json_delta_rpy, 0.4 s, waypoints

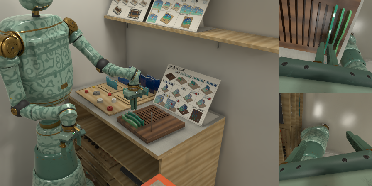R 333 -241 922, 0 0 -100, 0 -100 0, 110. L 499 161 992, 1 0 -100, -53 -85 -1, 9. Base. Camera 1010 -1096 1707, -32 85 -41, 93 36 1

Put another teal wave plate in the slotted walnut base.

{"right": {"position": {"x": 0.0, "y": 0.3, "z": 0.1}}, "left": {"position": {"x": -48.5, "y": 89.2, "z": 36.8}, "rotation": {"roll": -0.2, "pitch": 0.4, "yaw": 0.5}, "grip": 0.09}}
